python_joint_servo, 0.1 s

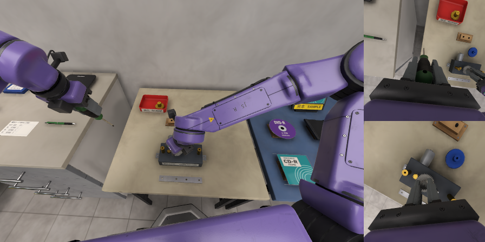R joints 130 28 60 132 77 63 53, 370 -28 93, 26 15 -95, 50 -87 0, 18. L joints 153 60 51 119 83 94 11, 459 235 254, 31 -7 -95, -20 -98 0, 35. Torso joints 666. Base. Head -8 52. Camera 124 -11 575, 61 -9 -79, -15 -99 0
right.servo_j([2.268, 0.481, 1.040, 2.306, 1.342, 1.096, 0.919])
right.gripper.move(0.018)
left.servo_j([2.668, 1.050, 0.886, 2.084, 1.451, 1.641, 0.190])
left.gripper.move(0.035)
torso.move(0.666)
base.move(0.000, 0.000, 0.000)
head.move(-0.146, 0.908)

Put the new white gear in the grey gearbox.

right.servo_j([2.252, 0.471, 1.027, 2.306, 1.317, 1.083, 0.940])
right.gripper.move(0.000)
left.gripper.move(0.025)
